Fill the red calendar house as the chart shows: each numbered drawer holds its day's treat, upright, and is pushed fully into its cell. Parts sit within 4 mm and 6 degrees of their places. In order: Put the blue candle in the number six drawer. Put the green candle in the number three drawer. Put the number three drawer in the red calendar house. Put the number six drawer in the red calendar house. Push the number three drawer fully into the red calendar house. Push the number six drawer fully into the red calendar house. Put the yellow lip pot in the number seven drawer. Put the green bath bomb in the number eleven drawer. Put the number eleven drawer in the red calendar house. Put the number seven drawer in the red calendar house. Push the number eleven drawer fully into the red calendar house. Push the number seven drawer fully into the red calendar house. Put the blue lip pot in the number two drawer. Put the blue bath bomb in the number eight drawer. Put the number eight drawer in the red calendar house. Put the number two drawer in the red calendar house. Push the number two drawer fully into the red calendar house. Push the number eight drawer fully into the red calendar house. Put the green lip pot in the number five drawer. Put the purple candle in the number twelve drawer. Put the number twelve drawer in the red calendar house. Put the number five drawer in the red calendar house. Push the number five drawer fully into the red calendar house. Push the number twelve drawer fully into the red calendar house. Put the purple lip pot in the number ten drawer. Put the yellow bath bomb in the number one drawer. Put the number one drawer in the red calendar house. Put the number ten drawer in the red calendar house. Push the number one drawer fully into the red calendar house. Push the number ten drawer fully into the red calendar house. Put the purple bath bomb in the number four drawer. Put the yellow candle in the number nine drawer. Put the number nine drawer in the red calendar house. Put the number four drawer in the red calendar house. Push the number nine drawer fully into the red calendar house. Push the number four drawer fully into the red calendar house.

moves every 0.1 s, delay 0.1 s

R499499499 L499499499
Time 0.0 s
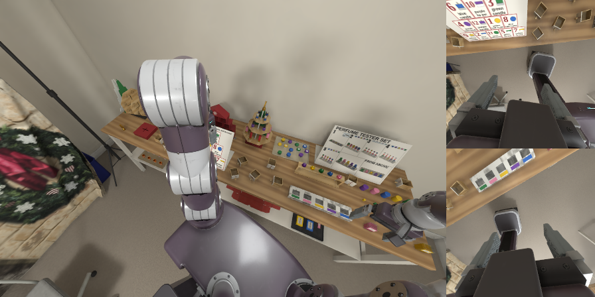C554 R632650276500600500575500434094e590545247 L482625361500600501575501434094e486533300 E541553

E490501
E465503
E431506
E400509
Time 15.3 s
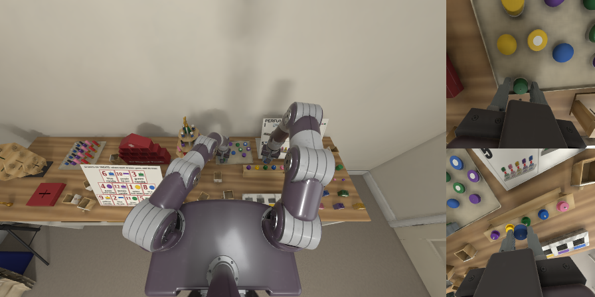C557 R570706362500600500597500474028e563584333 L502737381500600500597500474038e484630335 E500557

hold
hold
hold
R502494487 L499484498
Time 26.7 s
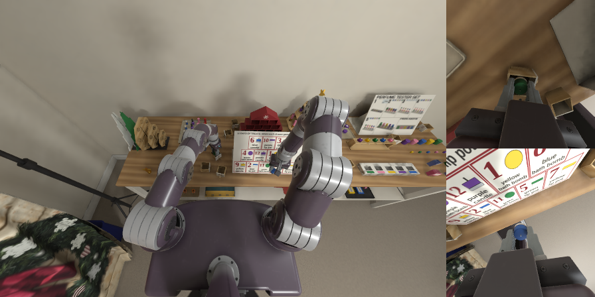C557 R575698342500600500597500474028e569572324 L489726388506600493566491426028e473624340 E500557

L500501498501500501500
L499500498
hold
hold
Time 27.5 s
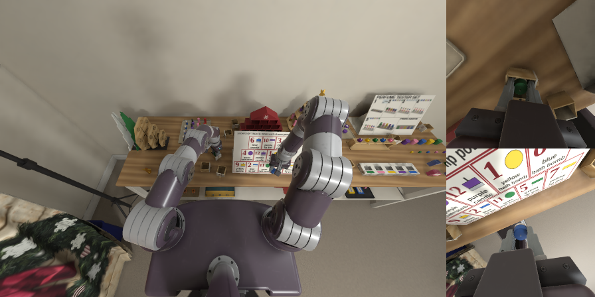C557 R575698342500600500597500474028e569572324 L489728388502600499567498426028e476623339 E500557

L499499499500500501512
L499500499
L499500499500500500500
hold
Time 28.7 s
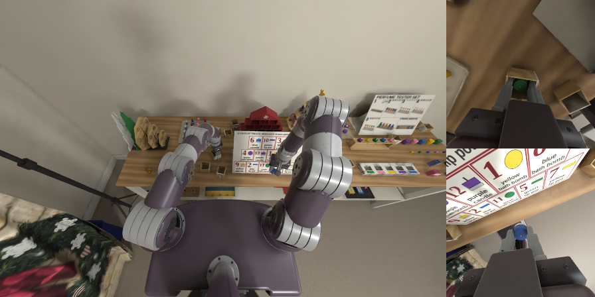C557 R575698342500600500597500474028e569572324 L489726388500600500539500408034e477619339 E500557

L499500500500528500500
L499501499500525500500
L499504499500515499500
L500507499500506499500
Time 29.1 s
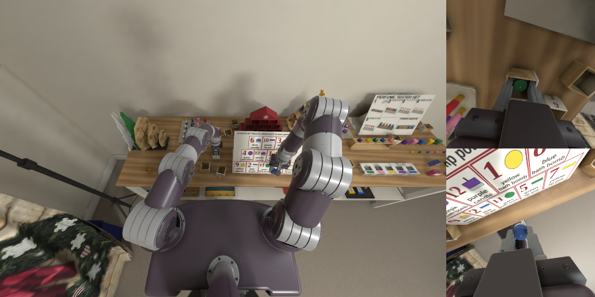C557 R575698342500600500597500474028e569572324 L490726388500600500502500400034e477621339 E500557

hold
L499501499500500500494
L499499499
L499498499
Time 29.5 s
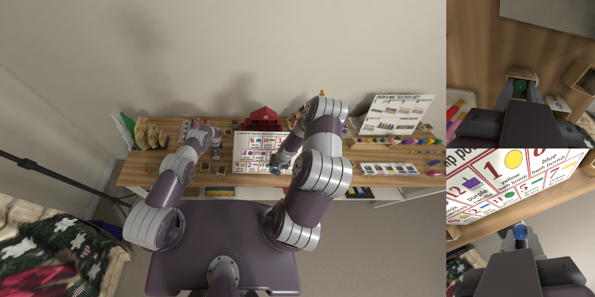C557 R575698342500600500597500474028e569572324 L490728388501600500499500400032e476623339 E500557

L499496499
L499494499
L499493498
L500492498
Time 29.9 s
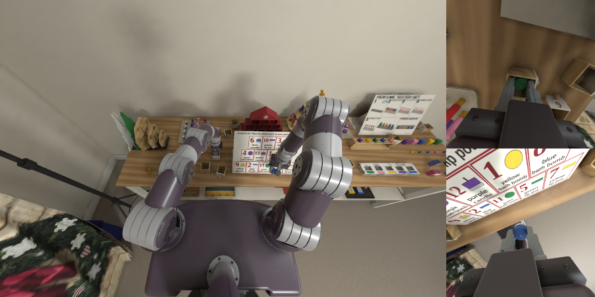C557 R575698342500600500597500474028e569572324 L490727388501600500500500400028e476622339 E500557

L500485499
L499481499
L499485499
hold
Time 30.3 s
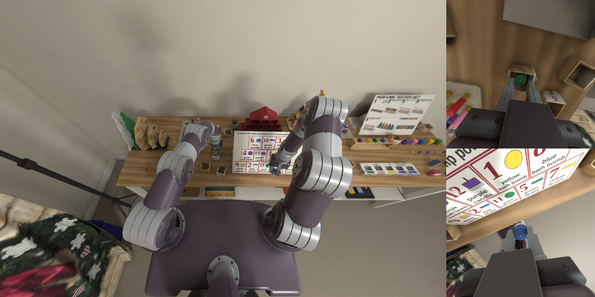C557 R575698342500600500597500474028e569572324 L490722388501600500500500400028e477616340 E500557

hold
hold
L499491499501487499540
L500484498501474498540
L500484496502469497526
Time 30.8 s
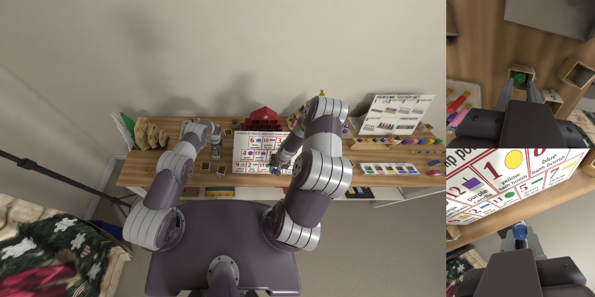C557 R575698342500600500597500474028e569572324 L490720388501600500501500400031e476613340 E500557

L500488493502468497500
L499492492502469497500
L499496491502469497500
L499498490502469498500
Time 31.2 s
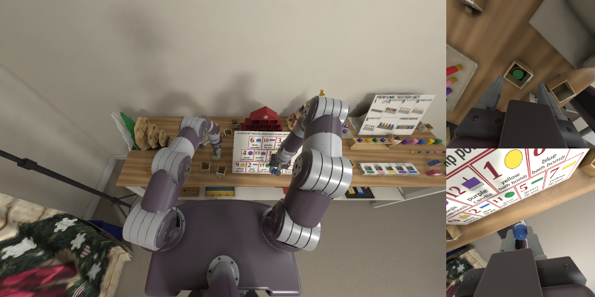C557 R575698342500600500597500474028e569572324 L490715387504600504545502411072e476604339 E500557

L500498490502468498500
L499499489502469498500
L499500489503469498500
L498504490503469498500
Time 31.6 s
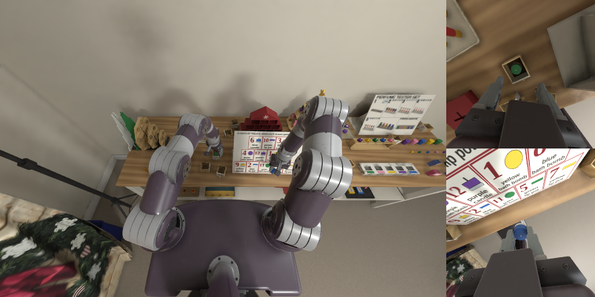C557 R575698342500600500597500474028e569572324 L490714383505599510583502445072e477600338 E500557

L498509492503469498500
L498516495503470498500
L499520497503474499500
L499514499502484500500
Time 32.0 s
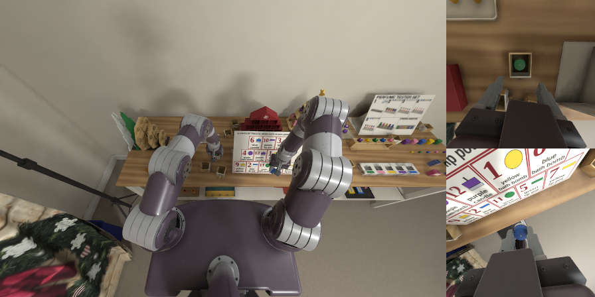C557 R575698342500600500597500474028e569572324 L489718380502599516599501486072e479601337 E500557

hold
hold
hold
hold
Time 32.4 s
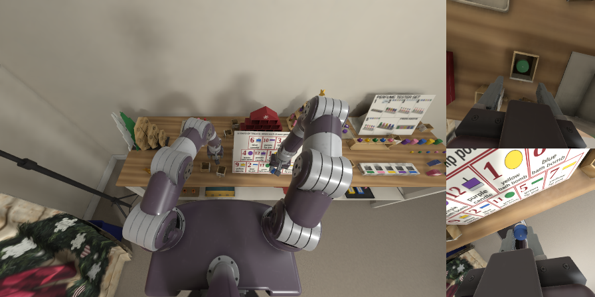C557 R575698342500600500597500474028e569572324 L489722380499598518600501500072e480605336 E500557

L500508501500501499500
L500516503
L500520504
L500519503
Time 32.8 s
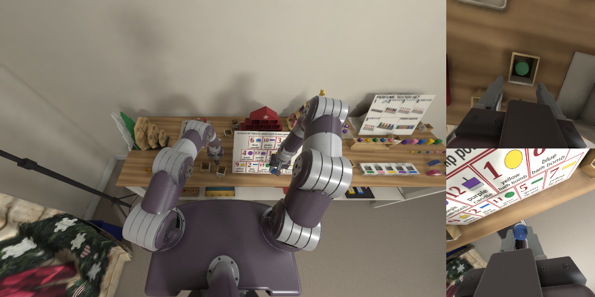C557 R575698342500600500597500474028e569572324 L490727381500598517600500499072e479608337 E500557

L499511501
L499503499
hold
L499500498500500500460
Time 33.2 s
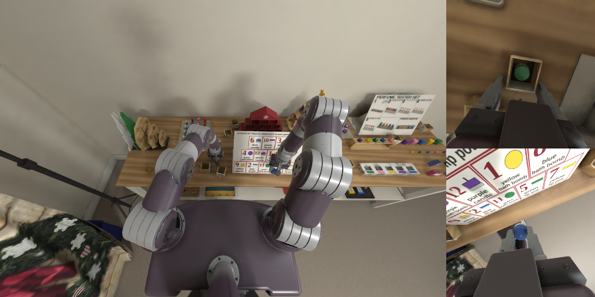C557 R575698342500600500597500474028e569572324 L490731382500598518600500499072e479614337 E500557

L499499499500500500460
L499499499500500499460
L500499499500500499490
L499499499500500500490
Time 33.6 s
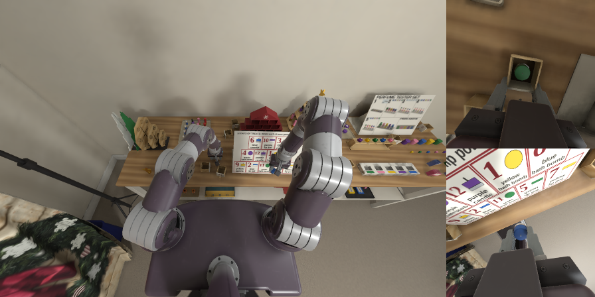C557 R575698342500600500597500474028e569572324 L490731381501598517600499499052e479614337 E500557

L499499499500500500490
hold
hold
hold
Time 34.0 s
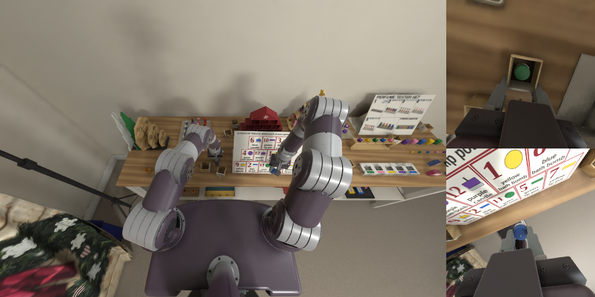C557 R575698342500600500597500474028e569572324 L490731382501598517600499499052e479614337 E500557

hold
L500487499
L500474499500500501500
L499465500
L498463499
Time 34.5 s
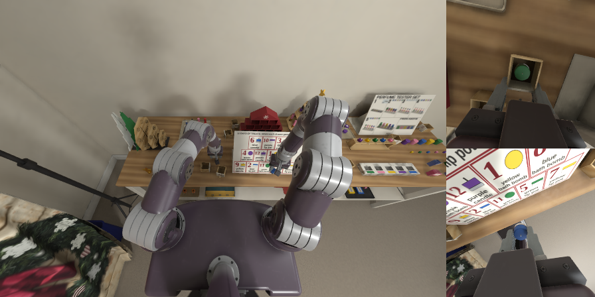C557 R575698342500600500597500474028e569572324 L490724381500598517600500499052e479609337 E500557

L494461496
L489462493
L486462491
R497497499 L485462491
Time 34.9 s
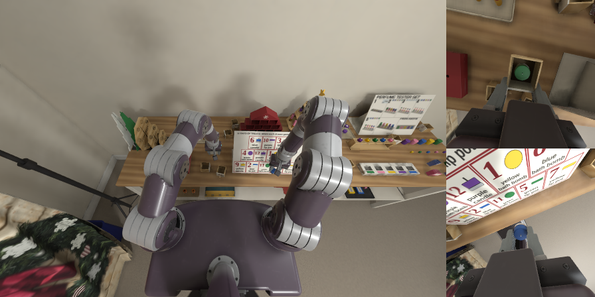C557 R575698342500600500597500474028e569572324 L487709380500598518600500499052e477594335 E500557

R488491500500499499500 L484463490
R477485502500498499500 L483463489
R462486504500497499500 L482463489
R451492505500496499500 L482463490
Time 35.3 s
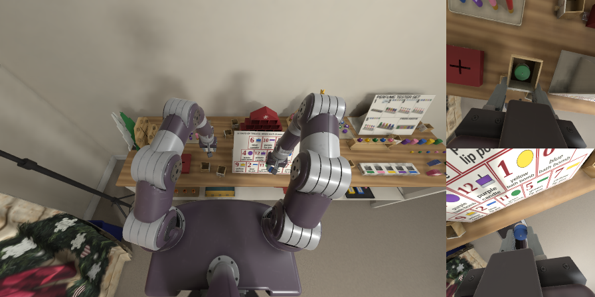C557 R569694343501600500597499476028e565569323 L481694376500598518600500499052e473579331 E500557

R445496507500495499500 L483463490
R445497508500495499500 L483463490
R446498507500496499500 L482465489
R446501507500496499500 L481466487
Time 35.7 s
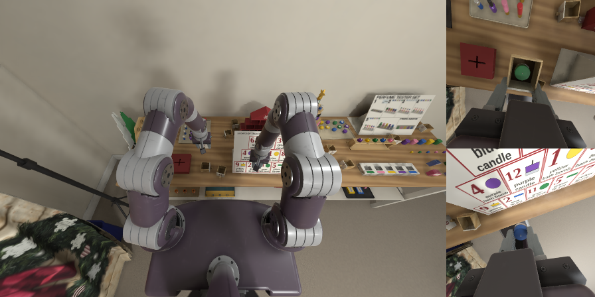C557 R547692346504600500598496482028e548568324 L474679372500598518600500499052e468566324 E500557

R446503508500496499500 L478470485
R447505509500496500500 L474474483
R447508510500496500500e481507500 L470480481e483480485
R447510511500497500500 L468485480
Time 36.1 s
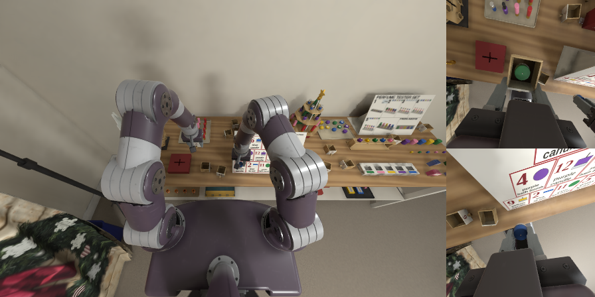C557 R525694350506600500599494488028e532571324 L464667366500598518600500499052e462555316 E500557

R447511511500497499500 L467491479
R447511511500497499500 L466495478
R447511511500497500500 L466497478
R448511511500496500500 L466498477
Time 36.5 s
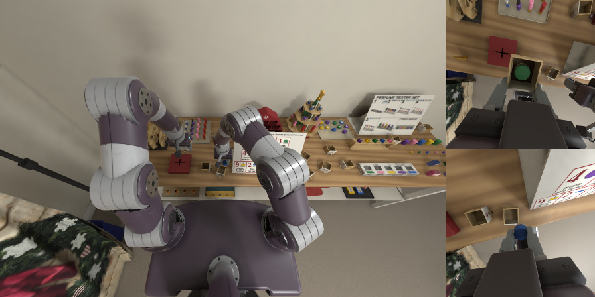C557 R504699355509600499599491492028e518581323 L451664357500598518600500499052e454550310 E500557

R448511510500496500500 L467499477
R449513511501497500500 L467499478
R454522510501497500500 L468499479
R463531508 L472499480
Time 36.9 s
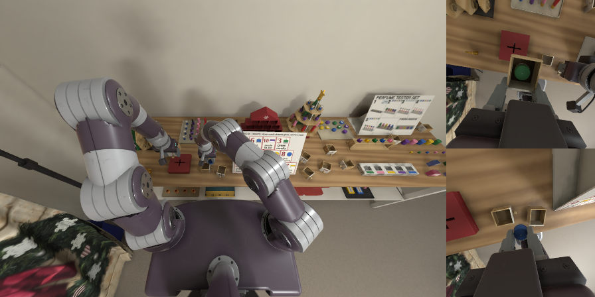C557 R482705360511599500599489497028e506593323 L437664348500598517600500499052e447548305 E500557

R476537505 L483499488
R489535502501499501500 L494499495
R498522501 L500499499500500500500
hold
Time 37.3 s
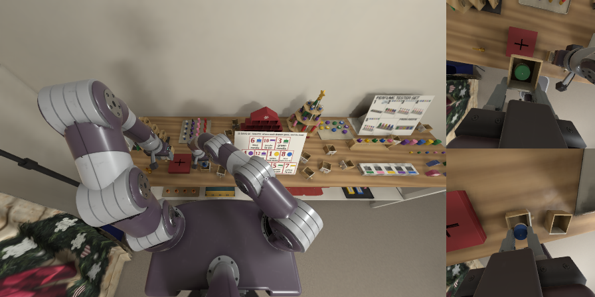C557 R474719362511599500599489499028e500612323 L431664344500599517600500499052e443547302 E500557

hold
R500499499
hold
hold
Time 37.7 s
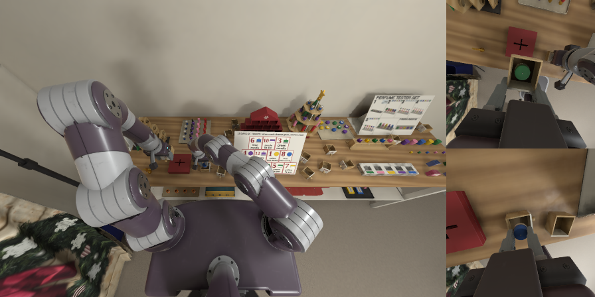C557 R474720362511599500599489499028e500614323 L430664344500599517600500499052e443547302 E500557

hold
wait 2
R502499499 L502498498
R503499499 L503498498
hold
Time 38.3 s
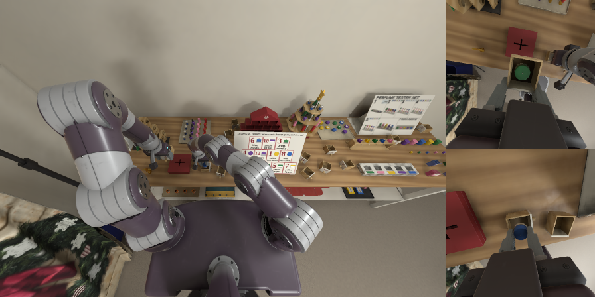C557 R474720362511599500599489499028e500614323 L431664344500599517600500499052e443547302 E500557

hold
hold
R501503500
R501506500499501500500
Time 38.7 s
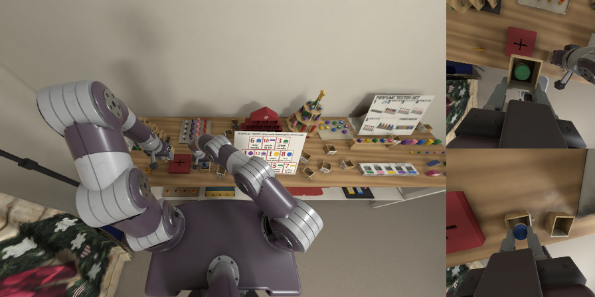C557 R474720362511599500599489499028e500614323 L431664344500599517600500499052e443547302 E500557

R502508501
R502509501500501501500
R502509500
R501508499
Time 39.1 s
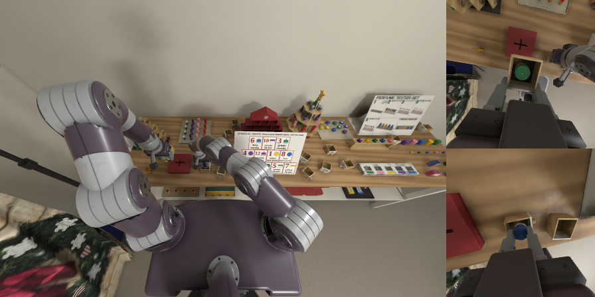C557 R474723363510599499599490498028e501618323 L431664344500599517600500499052e443547301 E500557

hold
R500501499
R499500499
R498500499
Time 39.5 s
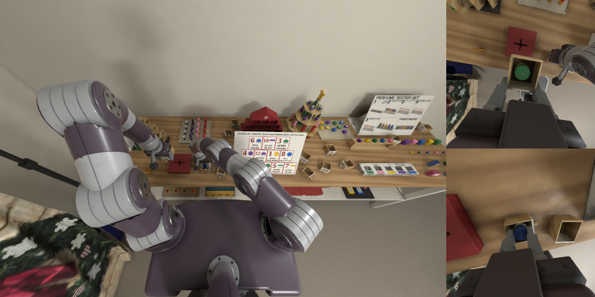C557 R474726363510599500599490498028e501620323 L431664344500599517600500499052e443547301 E500557

R498499499
hold
R500500499
R501503499500500502500
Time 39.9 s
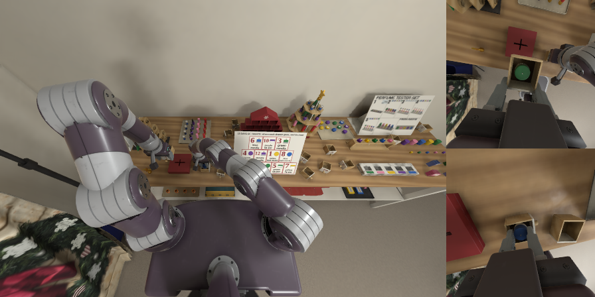C557 R473726363510599499599490498028e500621323 L431664344500599517600500499052e443547302 E500557

R501504499500500503500
R501504499
hold
R501500499501500501500
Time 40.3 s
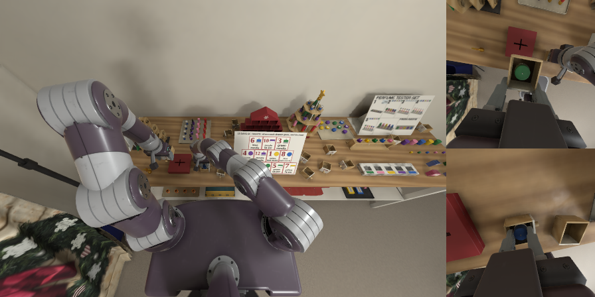C557 R473728363508600499600492498028e501622323 L431664344500599517600500499052e443547302 E500557

hold
hold
R502501499499500504500
R503504499499501507500
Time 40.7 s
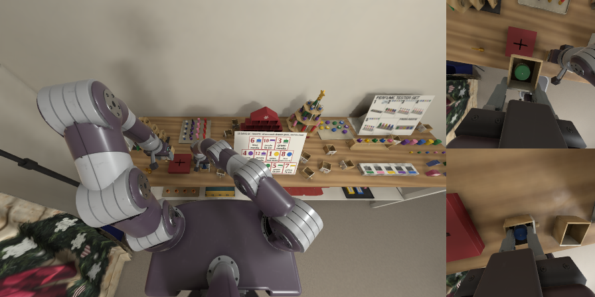C557 R473728363507600500600493498028e501622323 L431664344500599517600500499052e443547302 E500557

R502503499500501506500
R502500499500500502515
R501499499500500501512
R501500499500500500500
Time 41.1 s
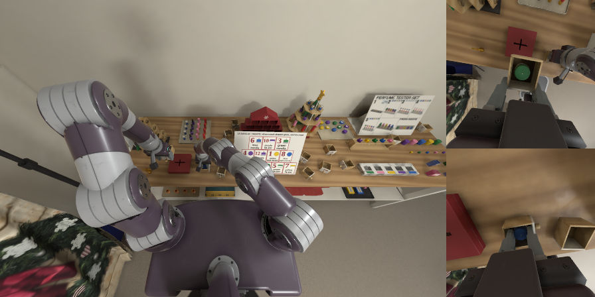C557 R474729363500600499600500497030e503621324 L431664344500599517600500499052e443547301 E500557

hold
R501499499
hold
R501497499500501501500
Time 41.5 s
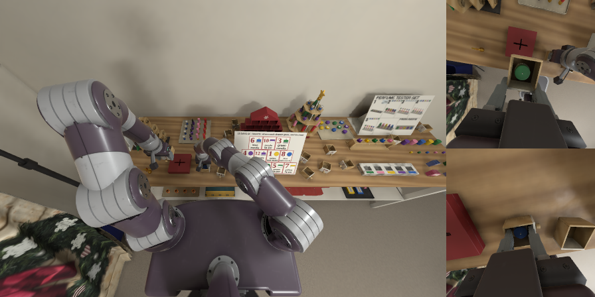C557 R474729363500600499600500497034e503621325 L431664344500599517600500499052e443547302 E500557

R501489499500507500500
R501481499500515500500
R500479499501523500500
R501482499500529500500
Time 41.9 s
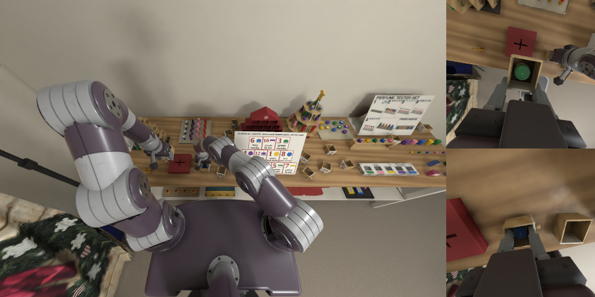C557 R474726363500600499599500487034e503617325 L431664344500599517600500499052e443547301 E500557

R501488498500533500500
R502494499500533500500
R501498499500533500500
R501499499500533500500
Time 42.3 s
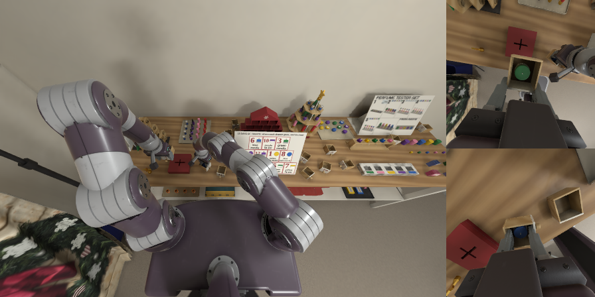C557 R474721363500600500583500445034e503612325 L431664344500599517600500499052e443547302 E500557

R501499498500533500500
R501499498500533500500
R501501499500533500500
R501505499500533500500
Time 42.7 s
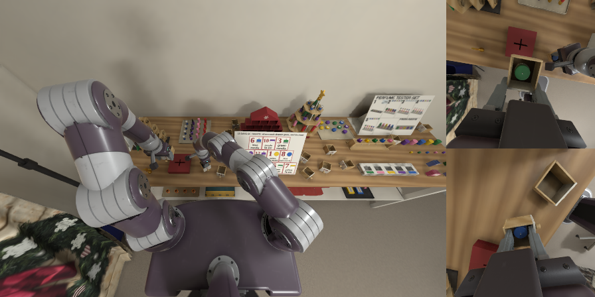C557 R474721362500600499548499412034e503612325 L431664344500599517600500499052e443547301 E500557

R501512499500531500500
R501518499501527500500
R501518499501517500500
R501513499
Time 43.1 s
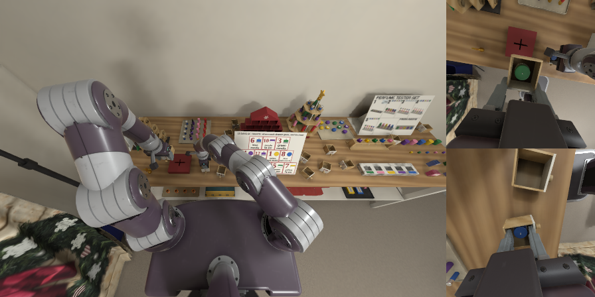C557 R474726362500600499505499400034e503617325 L431664344500599517600500499052e443547301 E500557

R501506499500501501500
R501501499500500501494
R501499499
R501497499
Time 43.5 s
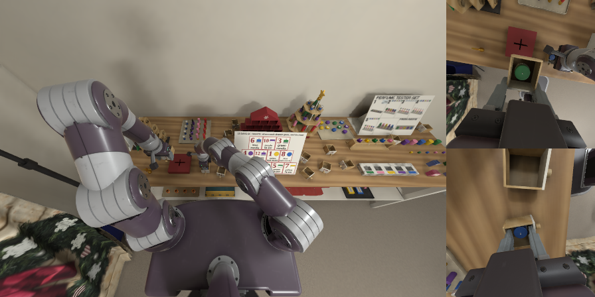C557 R474729362500600499499499400032e503620325 L431664344500599517600500499052e443547302 E500557

R501496499
R501495499
R501493499
R501491499
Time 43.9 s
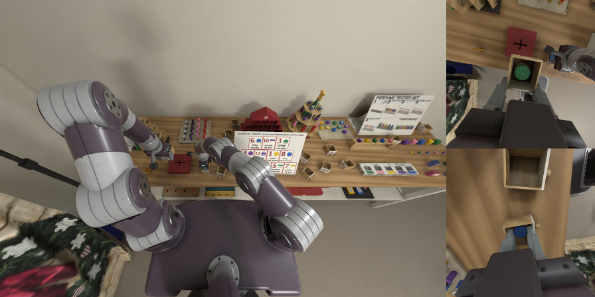C557 R474728362500600499500499400028e503619325 L431664344500599517600500499052e443547301 E500557

R501486499
R501481499
R501485499
hold
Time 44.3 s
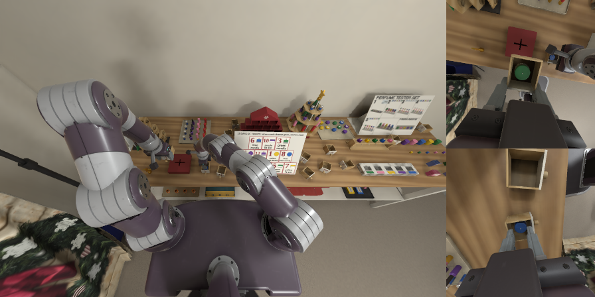C557 R474723362499600500500500400028e503614325 L431664344500599517600500499052e443547301 E500557

hold
hold
R501492498501487498540
R502485497501475497540
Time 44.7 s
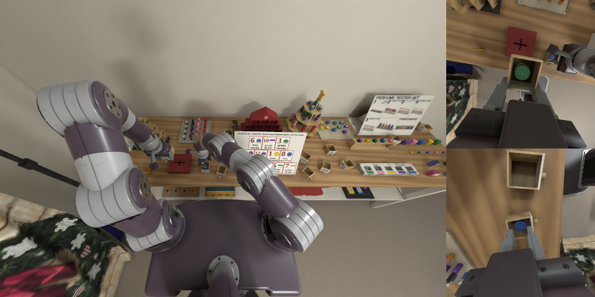C557 R474721362500600499501499400028e503613325 L431664344500599517600500499052e443547301 E500557

R501484496501469497539
R502488494501469497500
R501492492502468497500
R501496491503469497500
